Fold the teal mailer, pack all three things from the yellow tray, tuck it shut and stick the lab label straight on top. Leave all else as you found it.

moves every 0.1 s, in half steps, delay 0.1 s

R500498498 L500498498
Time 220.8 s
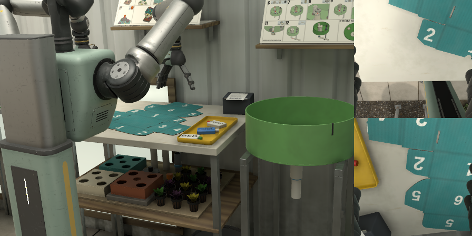C517 R489601712500600500414500552126t500425645i523574647m500574647r477574647e504515638 L393593730500600500585500447126t500576645i523426647m500426647r477426647e321511709

B495501502
B483503505
B468505510
B455507514
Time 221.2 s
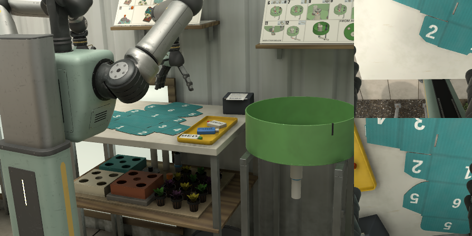C517 R485601710499600500414500551126t500425645i523574647m500574647r477574647e502515636 L390594727500600499586500448126t500576645i523426647m500426647r477426647e318511707

R493492489 B447509517
B445509517
B451508516
B462506513
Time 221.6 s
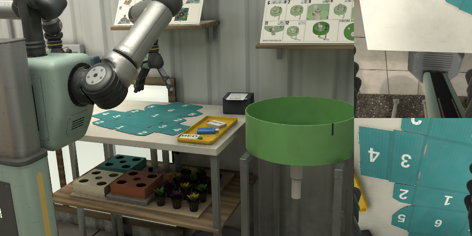C517 R464600695500600501411500546126t500425645i523574647m500574647r477574647e487515624 L367593707501600500588499453126t500576645i523426647m500426647r477426647e299511686

B478504508
B492501503
hold
hold
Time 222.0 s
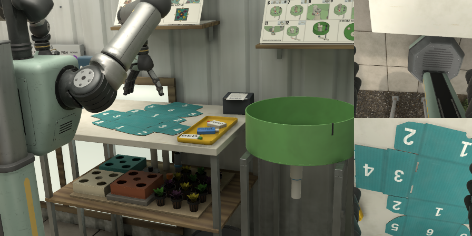C517 R457600691500600500411500545126t500425645i523574647m500574647r477574647e478516619 L360593701501600500589499454126t500576645i523426647m500426647r477426647e291511675

hold
hold
hold
hold
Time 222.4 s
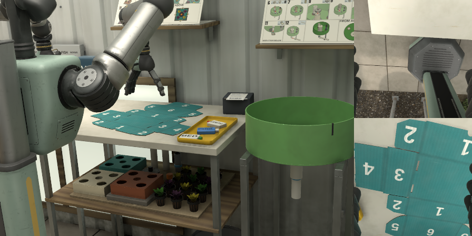C517 R458600691500600500410500545126t500425645i523574647m500574647r477574647e479515619 L361593701500600500589499454126t500576645i523426647m500426647r477426647e290511676

hold
hold
hold
R499496496 L499496496
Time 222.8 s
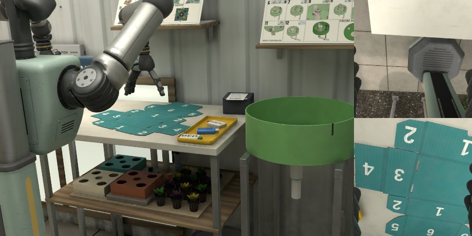C517 R458601691500600500411500545126t500425645i523574647m500574647r477574647e479515619 L361593701500600500589499454126t500576645i523426647m500426647r477426647e290511675

R499490496e499494502 L499490496e502492501
R500482498e499484504 L501482498e503482503
R501472498e499474504 L501472498e505472503
R501464498e499466504 L500462498e505464503
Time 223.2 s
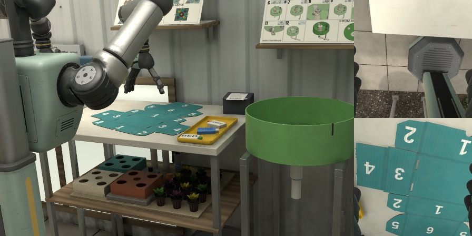C517 R458598691500600500410500545126t500425645i523574647m500574647r477574647e479513618 L361591701501600500589499454126t500576645i523426647m500426647r477426647e290509675

R501452498e499458502 L500452498e504458501
R499444496e494454501 L501444496e503452497
R499452496e497458503 L501452496e504456499
R500454498e497460503 L500454498e504456501
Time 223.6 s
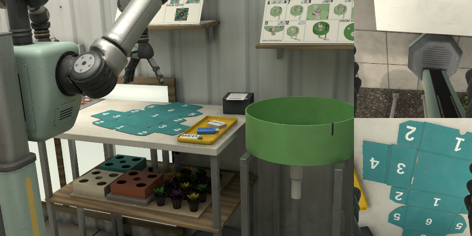C517 R458587691500600500411500545126t500425645i523574647m500574647r477574647e478504618 L361580701500600500589499454126t500576645i523426647m500426647r477426647e290500675

R500460498e499462504 L500460498e503460503
R500458498e499460504 L501458498e503458503
R501458496e499460504 L501458496e503458503
R501456496e499460502 L499456496e504458501
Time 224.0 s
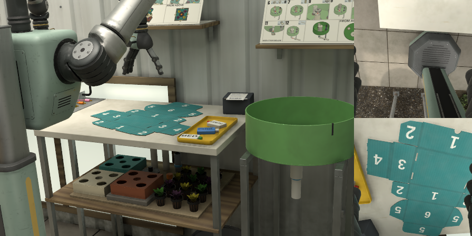C517 R458577691500600500411500545126t500425645i523574647m500574647r477574647e478493618 L361570701500600500589499454126t500576645i523426647m500426647r477426647e291489675

R501458496e499462502 L499458496e504460501
R500460498e499464504 L501460498e505460503
R500460498e497462505 L501458498e505460503
R500462498e499462504 L500460498e503462503
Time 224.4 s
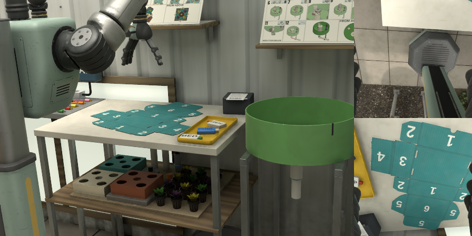C517 R458570691500600500411500545126t500425645i523574647m500574647r477574647e478486618 L361562701500600500589499454126t500576645i523426647m500426647r477426647e291482675

R501458498e499462504 L500460498e503460503
R501456496e499460502 L499456496e504458501
R499458496e499460502 L501456496e504458501
R499458496e499462504 L501458496e505460503
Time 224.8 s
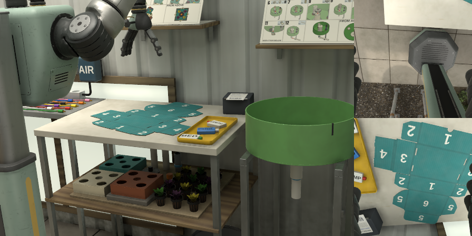C517 R458559691500600500411500545126t500425645i523574647m500574647r477574647e478475618 L361552701500600500589499454126t500576645i523426647m500426647r477426647e290471675

R500460498e499462504 L501460498e505460503
R501460498e499462504 L500460498e503460503
R501460498e499462504 L500460498e503460503
R500462498e499462504 L499462496e503462505
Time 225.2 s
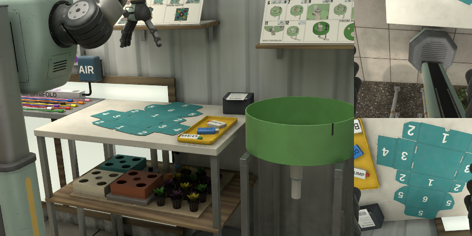C517 R458552691500600500411500545126t500425645i523574647m500574647r477574647e478469618 L361545701500600500589499454126t500576645i523426647m500426647r477426647e290464675

R499472496e501468506 L501472496e504466507
R501482496e501480506 L501480498e504476507
R501492498
hold
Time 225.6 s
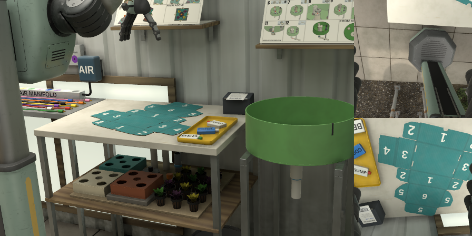C517 R458547691500600500410500545126t500425645i523574647m500574647r477574647e479461619 L361540701500600500589499454126t500576645i523426647m500426647r477426647e290457676

hold
hold
R497498497500502500500 L499496496500498500500
R489508507502512500500 L499498496500484500500e508486490
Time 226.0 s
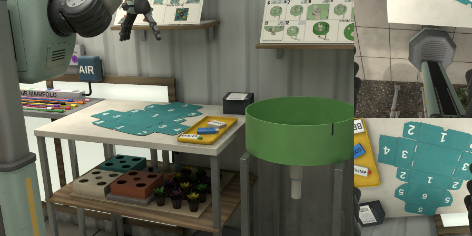C517 R458547691500600500411500545126t500425645i523574647m500574647r477574647e479462618 L361540701500600500589499455126t500576645i523426647m500426647r477426647e290457676

R478526521502522500500 L501498498500466500500
R470558532502530500500 L501498498500438500500
R465590535502536500500 L500498498500416500500
R468608532502534500500 L500498498500404500500
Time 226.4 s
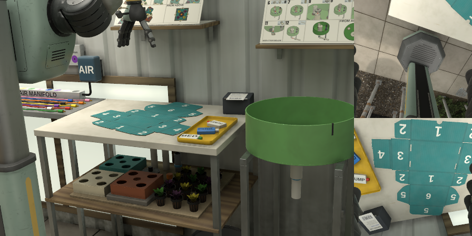C517 R453556697500600501420500560126t500425645i523574647m500574647r477574647e477466624 L361540701500600499599499488126t500576645i523426647m500426647r477426647e291456674

R473614525502528500500e494570553 L501498498500400500500
R480618519502524501500e490570547 L501498496500400502500e508494498
R481616517500522502500 L501496496500400502500
R483616514500520502500 L501496494500400500500
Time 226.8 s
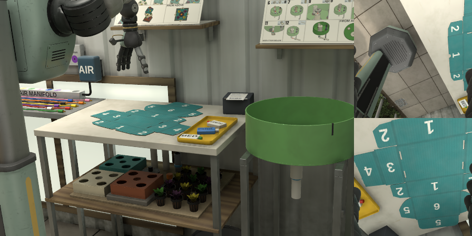C517 R447582703500600501435499576126t500425645i523574647m500574647r477574647e476481636 L361540702500600499581500558126t500576645i523426647m500426647r477426647e291456674

R485620514500520500500 L501498496500400500500
R485618514500518500500 L500500498500400500500
R486608511500516500500e474576531 L501498498500400500500e508492498
R491584506502512500500e478556521 L501498496500400500500
